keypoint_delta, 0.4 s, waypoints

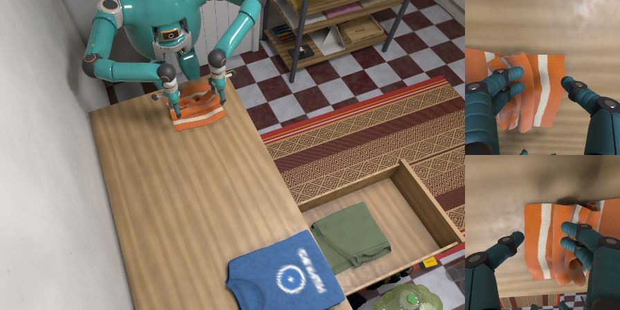R -275 1196 931, -1 100 2, -36 -3 93, 49, tips 0 -34 145, 12 32 146, -12 33 146. L -89 1202 1008, -2 100 3, 37 4 -93, 50, tips 0 34 145, 12 -33 146, -12 -33 146. Base. Camera 2103, -2 86 50, 100 2 0

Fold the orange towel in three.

R510517475500502500497499508t500500500i500500500m500500500 L504517470501501502498497510i500500500m500500500 B500500500
